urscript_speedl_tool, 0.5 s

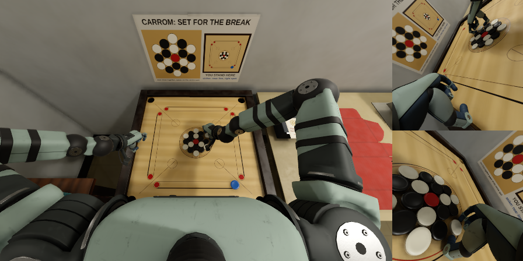R 63 685 330, 0 100 0, -49 0 87, 22, tips 13 15 90, 14 62 90, 6 38 54, -8 35 48. L -260 619 253, 0 100 0, -49 0 -87, 21, tips 14 -16 90, 14 -62 91, 6 -37 62, -8 -34 55. Base. Head 0 62. Camera 682, 0 88 47, 100 0 0

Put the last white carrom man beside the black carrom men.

speedl(in_tool([-0.043, -0.030, -0.003, 0.00, 0.00, 0.00]), a=5) # right
rq_move(189) # right
set_thumb([0.001, 0.003, 0.002]) # right
set_index([0.000, -0.001, 0.001]) # right
set_middle([0.000, -0.002, 0.017]) # right
set_ring([0.000, -0.003, 0.015]) # right
speedl(in_tool([0.000, 0.000, 0.000, 0.00, 0.00, 0.00]), a=5) # left
rq_move(188) # left
set_thumb([0.000, 0.000, 0.000]) # left
set_index([0.000, 0.000, 0.000]) # left
set_middle([0.000, 0.000, 0.000]) # left
set_ring([0.000, 0.000, 0.000]) # left
set_base([0.000, 0.000, 0.000])
set_head([0.00, 0.00])
